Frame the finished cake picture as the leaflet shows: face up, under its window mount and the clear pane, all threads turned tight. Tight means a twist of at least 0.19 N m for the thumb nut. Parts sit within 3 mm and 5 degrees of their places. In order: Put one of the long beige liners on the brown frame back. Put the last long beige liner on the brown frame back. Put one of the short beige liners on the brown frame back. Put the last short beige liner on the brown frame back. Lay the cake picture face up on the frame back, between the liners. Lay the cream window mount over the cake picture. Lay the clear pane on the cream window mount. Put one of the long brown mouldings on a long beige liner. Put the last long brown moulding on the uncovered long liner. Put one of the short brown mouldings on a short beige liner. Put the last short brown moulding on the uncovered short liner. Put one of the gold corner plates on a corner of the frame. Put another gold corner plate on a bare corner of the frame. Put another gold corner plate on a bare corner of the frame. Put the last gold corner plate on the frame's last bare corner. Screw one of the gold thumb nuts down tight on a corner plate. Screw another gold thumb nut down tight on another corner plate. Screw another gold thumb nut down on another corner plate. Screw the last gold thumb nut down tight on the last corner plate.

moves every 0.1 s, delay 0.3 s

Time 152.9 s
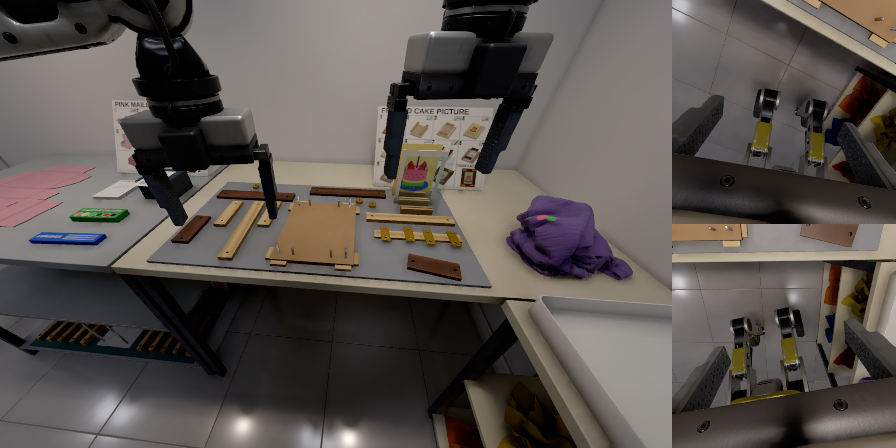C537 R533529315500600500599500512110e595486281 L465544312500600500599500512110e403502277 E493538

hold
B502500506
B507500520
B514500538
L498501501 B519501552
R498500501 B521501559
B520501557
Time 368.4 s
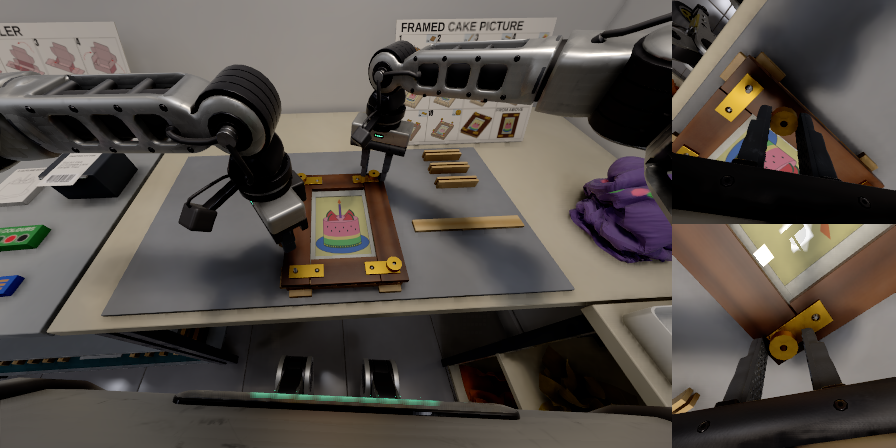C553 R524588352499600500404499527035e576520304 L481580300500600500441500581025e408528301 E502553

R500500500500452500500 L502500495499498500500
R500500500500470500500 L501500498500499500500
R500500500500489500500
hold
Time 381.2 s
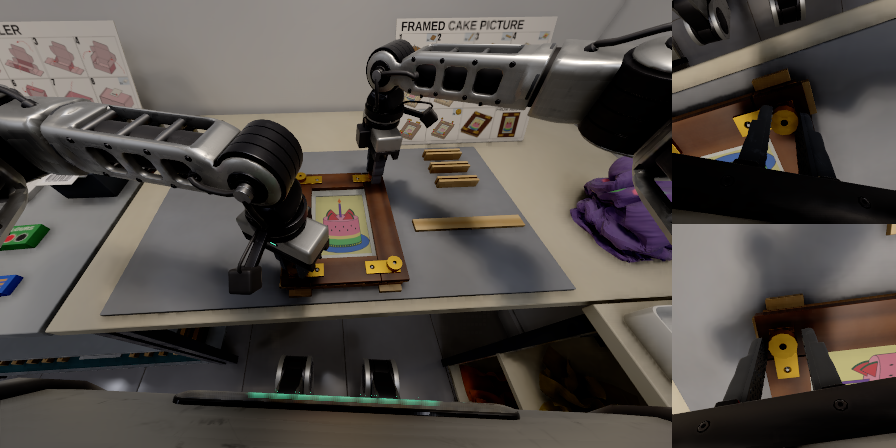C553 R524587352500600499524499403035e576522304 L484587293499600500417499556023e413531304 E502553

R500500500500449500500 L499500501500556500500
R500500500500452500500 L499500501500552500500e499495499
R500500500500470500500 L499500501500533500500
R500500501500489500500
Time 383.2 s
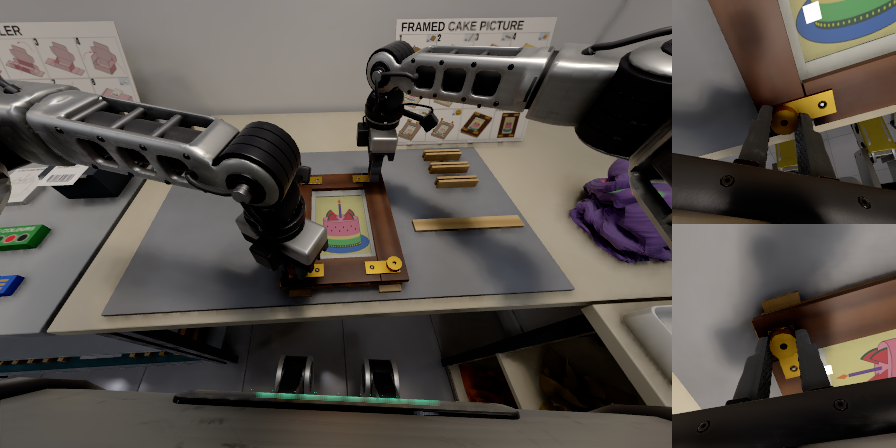C553 R524588352500600499488499401023e576524304 L484588292500600499583499444023e413527303 E502553

R500499499500556500500 L500499501500509499500
R500499499500556500500 L500500499501481500500
R499499499500556500500e499495500 L500500499501460500500
R499499499500556500500 L501500499500451500500
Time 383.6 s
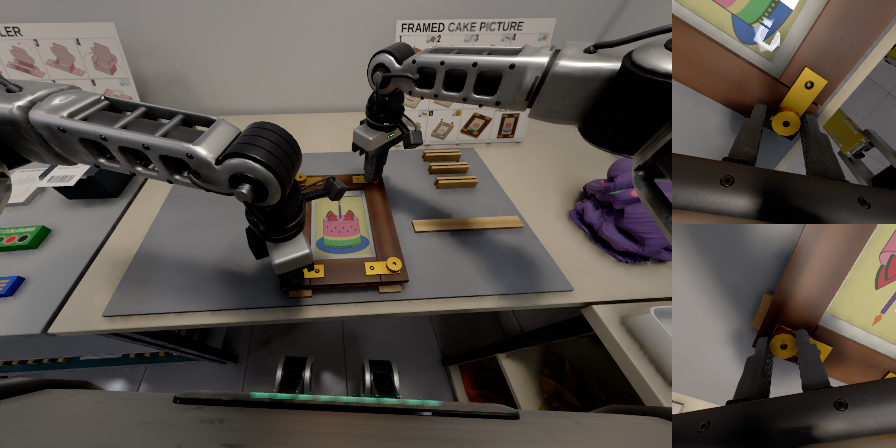C553 R524588352499600499418499443023e576523304 L484588293499600499537499407034e413527303 E502553

R499499499500555500500 L500500500500449500500
R499499499500555500500 L500500500500448500500e500499500
R499499499500556500500 L500500500500448500500
R498499499500556500500 L500500500500449500500
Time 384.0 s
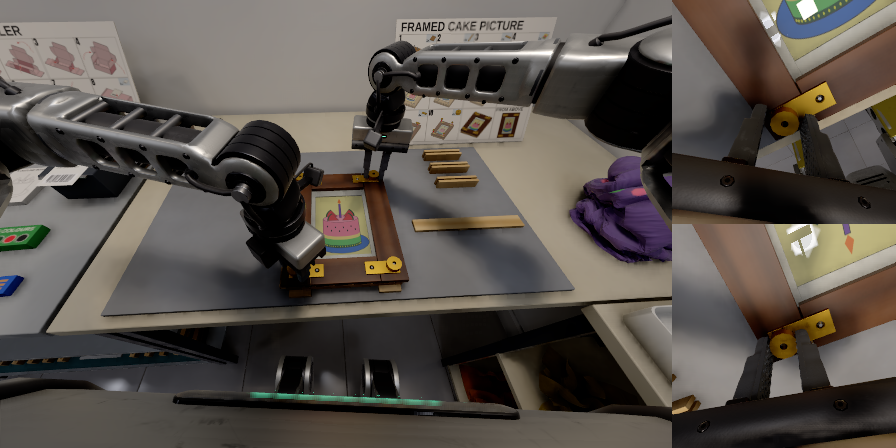C553 R524588352499600500403499523023e576521304 L484588293500600499582500442034e413527303 E502553

R498499499500556500500 L500500500500449500500
R498499499500556500500 L499500500501449500500
R498499499500552500511e497493500 L499500500501449500500
R498499500500533500500 L500500500500449500500
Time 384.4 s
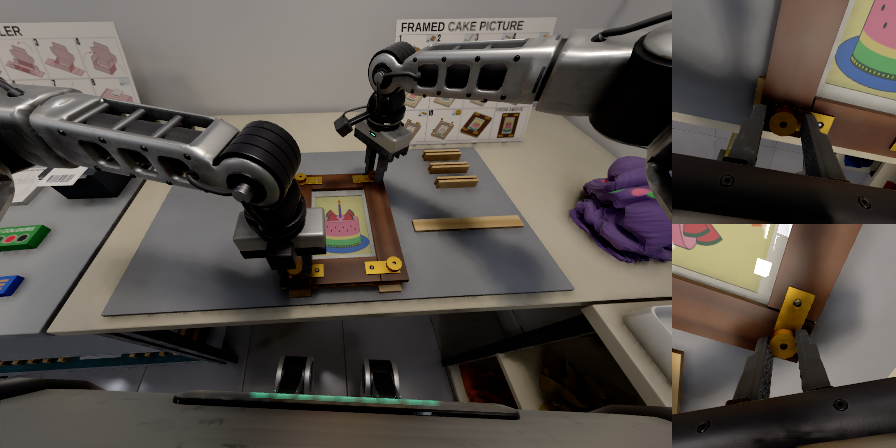C553 R524588352500600501443499582023e576520304 L484588293500600499600500506034e413528303 E502553

R498499500500508500500 L500500500500448500500
R500500500500481500500 L500500500500448500500e501501500
R500500500500460500500 L500500500500449500500
R500500500500450500500 L500500500500449500500
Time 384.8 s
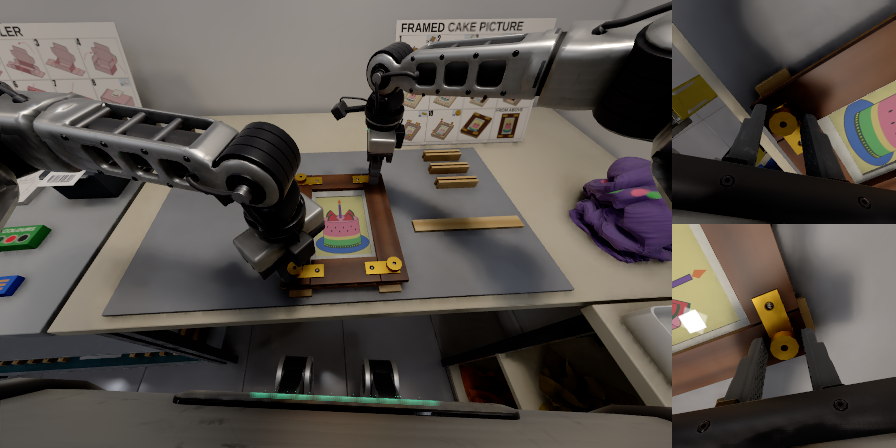C553 R523588352500600501510499600034e575518304 L484588293500600500560500580034e413529303 E502553

R500500500500448500500 L500500500501449500500
R500500500500449500500 L500500500501449500500
R500500500500449500500 L500500500500449500500e501501500
R500500500500449500500 L500500500500449500500
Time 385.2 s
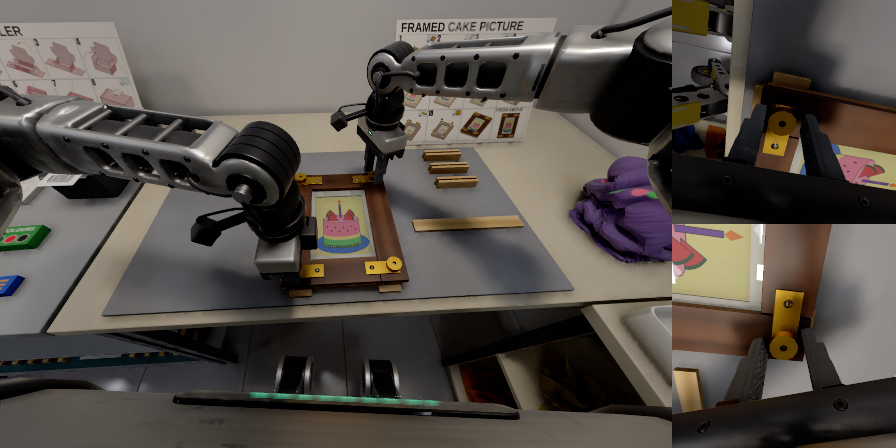C553 R523588352500600501453499588034e576519304 L484588293500600500488500599034e413530303 E502553

R501500500500449500500 L500500500500449500500
R501500500500448500500 L500500499500449500500
R500500500500448500500 L500500500500448500500e501501500
R500500500500449500500 L500500500500448500500
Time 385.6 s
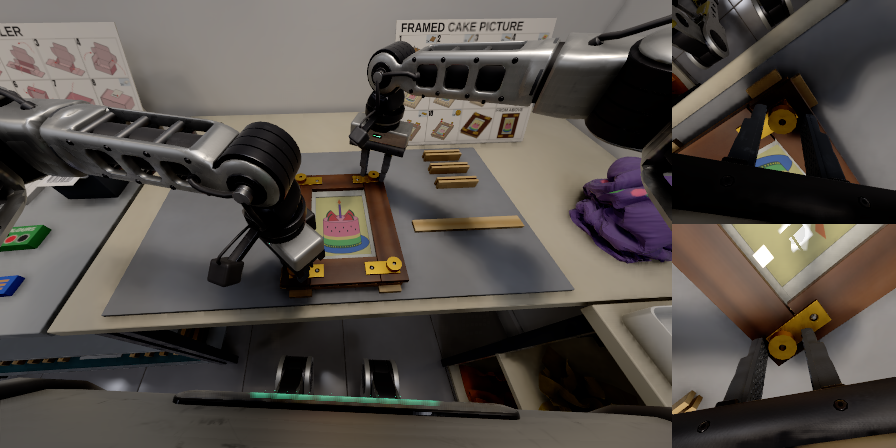C553 R523588352499600500405499531034e576521304 L484588293500600500422500563034e413532303 E502553

R500500500500449500500 L500500500500452500466
R500500500501449500500 L500500500500471500500
R500500500500449500500e499498500 L500500500500494500500
R500500500500449500500 L500500500500522501500
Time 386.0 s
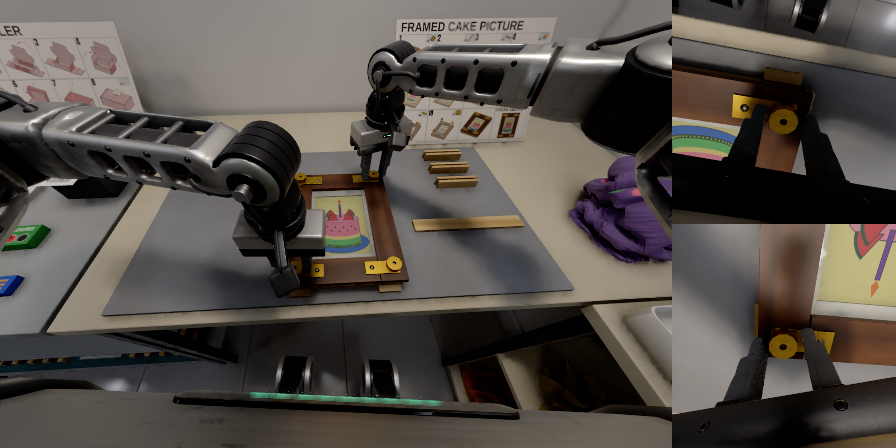C553 R524588352500600499410499456034e576522304 L484588293500600500400500491034e413532303 E502553

R499500500500449500500 L500500500500544501500
R500500500500448500500 L500500500500554500500e501495500
R500500500500448500500 L500500500500556500500
R500500500500449500500 L499500500500556500500
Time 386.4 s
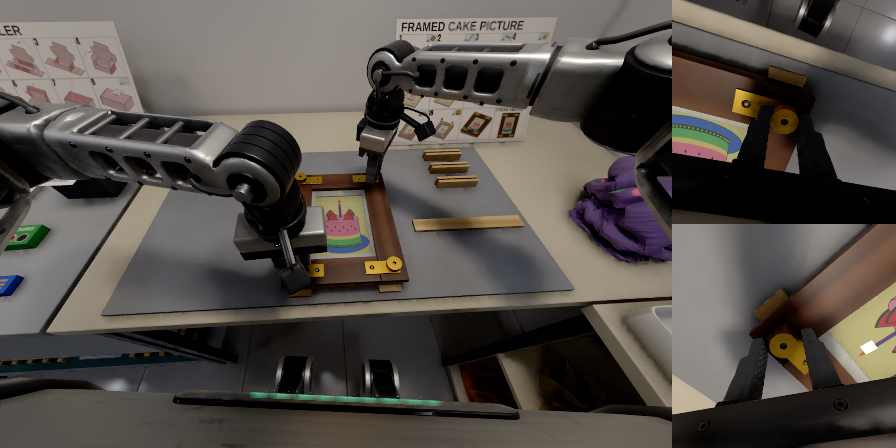C553 R524587352500600500466500406034e576522304 L484587293499600500400499498025e413533303 E502553

R500501500500449500500 L499500500500556500500
R500500500500449500500 L499500500500556500500
R500500500500449500500 L499500500500556500500
R500500500500449500500 L499500501500556500500
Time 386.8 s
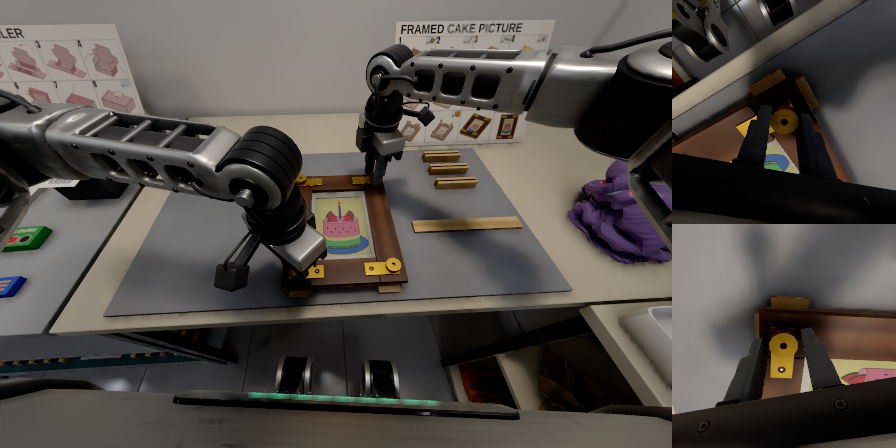C553 R523589352500600500541500409034e576524304 L484589293500600500431500572025e413532303 E502553

R500500500500452499500 L499500501500552500500
R500500500500470499500 L499500501500533501500
R500500500500489500500 L499500501500512501500e500496501
hold
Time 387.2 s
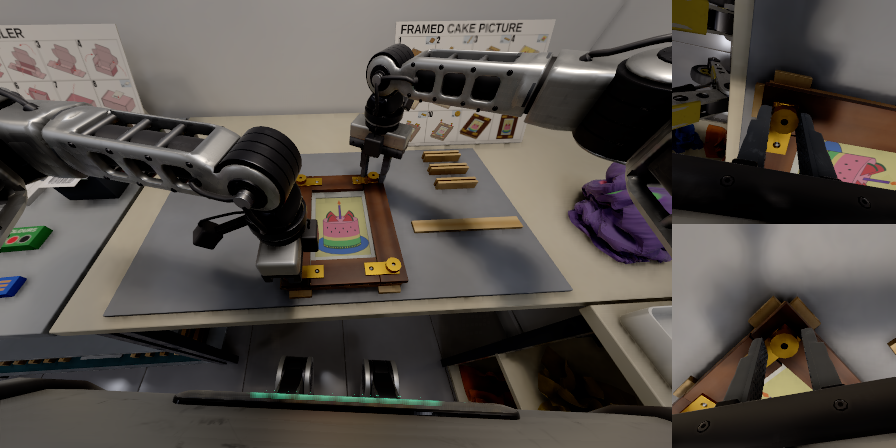C553 R524589352500600500593500463034e576525304 L484589293500600500507500600025e413532303 E502553

hold
hold
hold
R499501500500501500466 L498500502500522500500
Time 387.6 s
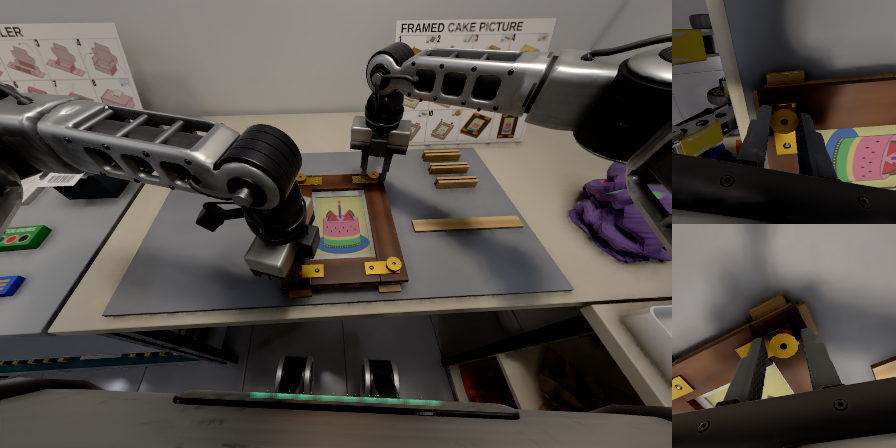C553 R524588352501600500598499480034e577525304 L484588292500600500527500596025e413530304 E502553

R499501500499504500500 L498500502500546500500
R500501501499523500500 L498500502500555500500
R500500501500543500500 L498500502500555500500
R500500501500552500500 L498500502500555500500
R500500501500554500500 L498500502501556500500e500493500
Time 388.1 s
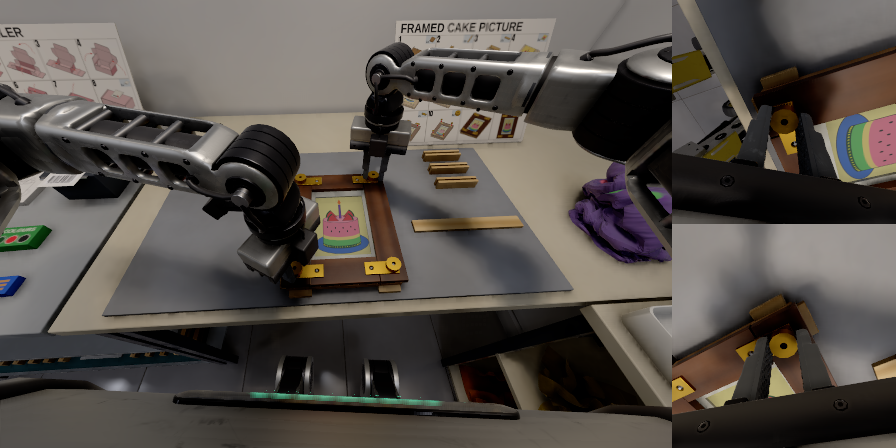C553 R524588352501600500597499477024e576525304 L484588292501600500557500582025e412530303 E502553

R500500500500554499500e499497500 L499500503501556500500
R500500500500554499500 L499500503501556500500
R500500500500554500500 L499500503501555500500
R500500500500554500500 L499500503501555500500
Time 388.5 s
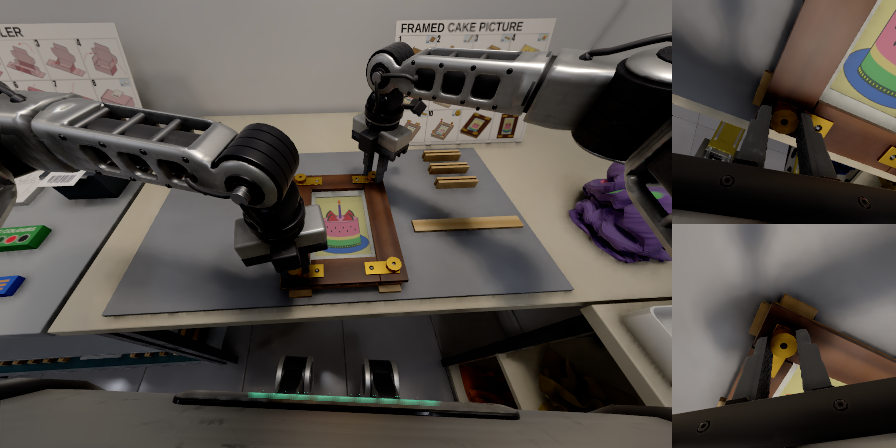C553 R523588352500600499559499419024e576525304 L484588292501600499599499513025e412528303 E502553

R500500500500554500500 L500499502500556500500
R500500500500554500500e500496500 L500499502500552500510
R500500500500554500500 L500499502500533499500
R500500499500554500500 L500499502500509499500
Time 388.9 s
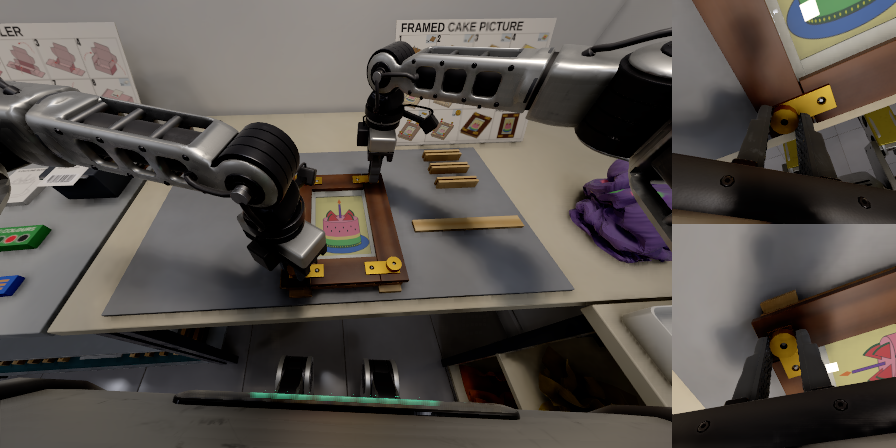C553 R524588352500600499483499402024e576524304 L484588292500600499576499435025e412527303 E502553

R500500499499555500500 L500500500500481500500
R499500499499555500500 L500500500500459500500
R499500500500551500500 L500500500500450500500
R499500500500545500500e499495500 L500500500500449500500
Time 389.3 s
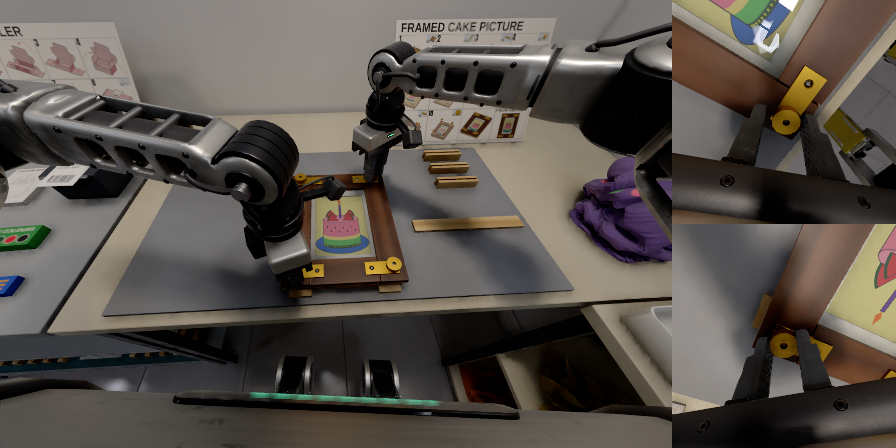C553 R524588352499600500417499444024e577522304 L484588293500600499537499407035e412527303 E502553

R499500500500531500500 L500500500500449500500
R499500500500517500500 L500500500500452500500e501499500
R499500500500508500500 L500500500500470500500
L500500500500489500500
